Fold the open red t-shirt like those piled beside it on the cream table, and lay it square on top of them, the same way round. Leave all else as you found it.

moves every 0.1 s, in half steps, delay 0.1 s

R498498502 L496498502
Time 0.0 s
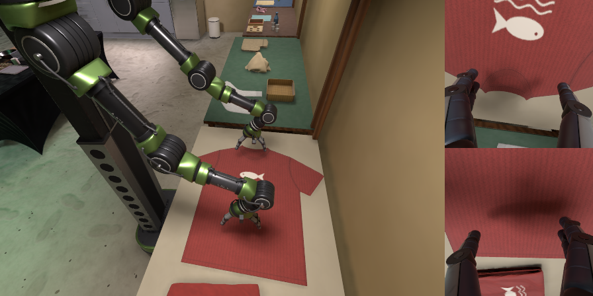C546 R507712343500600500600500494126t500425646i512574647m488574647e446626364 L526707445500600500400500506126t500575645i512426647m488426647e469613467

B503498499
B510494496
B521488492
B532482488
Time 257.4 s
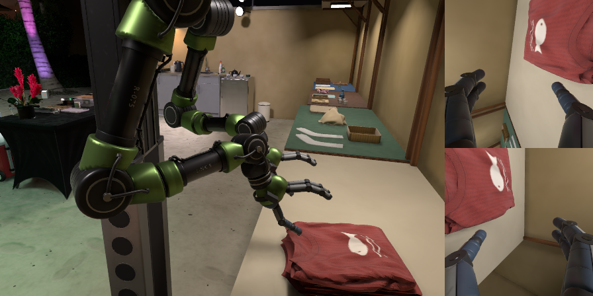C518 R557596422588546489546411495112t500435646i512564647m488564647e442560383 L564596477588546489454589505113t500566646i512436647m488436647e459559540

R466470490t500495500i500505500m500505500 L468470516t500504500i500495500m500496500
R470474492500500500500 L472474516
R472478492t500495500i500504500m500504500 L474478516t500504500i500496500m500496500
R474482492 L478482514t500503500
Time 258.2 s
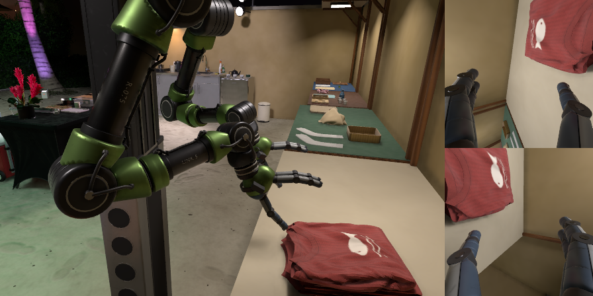C518 R548589419588547489546412494126t500425646i512574647m488574647e437556376 L556589481588547489454589505126t500575646i512426647m488426647e455554547

hold
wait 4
R502500500
hold
hold
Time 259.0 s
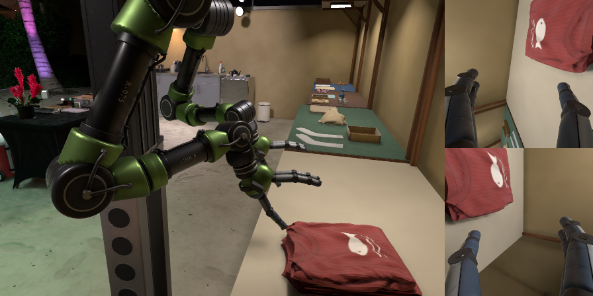C518 R548589419588547489546412494126t500425646i512574647m488574647e436555375 L555589481588547489454589505126t500575646i512426647m488426647e455554548

hold
hold
hold
hold
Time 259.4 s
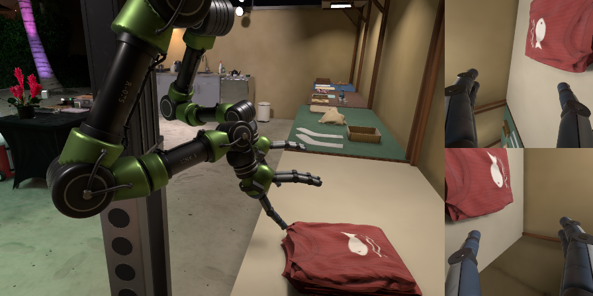C518 R548589419588547489546412494126t500425646i512574647m488574647e436555375 L555589481588547489454589505126t500575646i512426647m488426647e455554548

hold
hold
hold
hold
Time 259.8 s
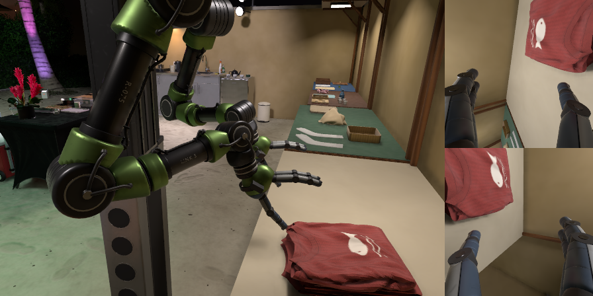C518 R548589419588547489546412494126t500425646i512574647m488574647e436555375 L555589481588547489454589505126t500575646i512426647m488426647e455554548

done
